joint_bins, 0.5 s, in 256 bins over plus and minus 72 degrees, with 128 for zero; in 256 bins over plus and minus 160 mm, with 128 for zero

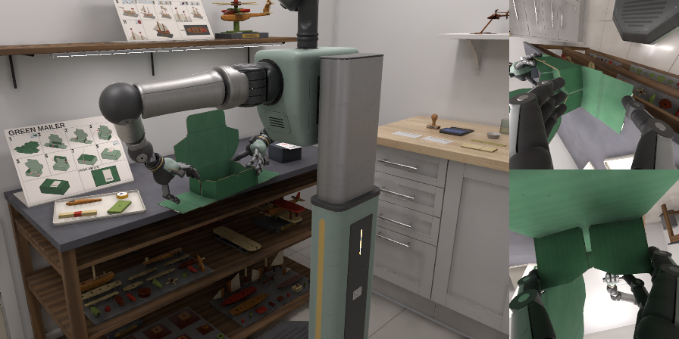R joints 75 54 -112 97 -19 37 -40, 472 -99 865, -10 87 -49, -99 -6 10, 126, tips 0 -86 138, 23 81 142, 0 84 140, -23 55 149. L joints 92 86 -121 121 -37 21 39, 379 252 890, 7 -69 -72, -7 71 -70, 86, tips 0 53 145, 23 -51 147, 0 -51 147, -23 -51 147. Torso joints 749. Base. Camera -847 1070 1423, 69 -65 -31, -69 -73 -1

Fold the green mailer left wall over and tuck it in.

128 128 128 128 128 128 128 255 128 129 128 128 128 128 128 127 128 128 128 128 103 118 119 98 169 168 118 176 128 128 128 128 128 128 128 128 128 128 128 128 128 128 128 128
